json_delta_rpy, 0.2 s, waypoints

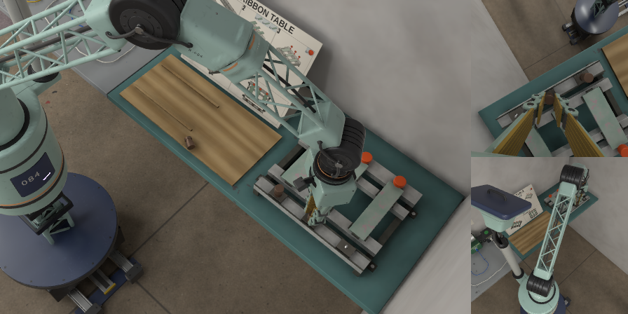R 838 398 104, 0 0 -100, -79 62 0, 24. Base. Camera 1019 -207 1349, -31 41 -86, 75 66 5

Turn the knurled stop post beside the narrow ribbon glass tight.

{"arm": {"position": {"x": 0.7, "y": -0.8, "z": 0.0}, "rotation": {"roll": 0.0, "pitch": 0.0, "yaw": -20.8}, "grip": 0.06}}
